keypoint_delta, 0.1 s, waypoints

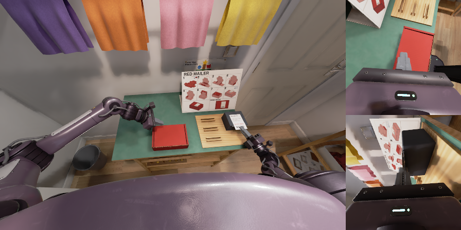R 434 655 335, -42 0 91, 0 100 0, 0. L -70 589 338, 62 77 15, 24 0 -97, 0. Base. Head -5 56. Camera 1586, 0 83 56, 100 0 0

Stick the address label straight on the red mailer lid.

R504490474497503498497494498 L499501499503498497501499505 B500500500 E504500
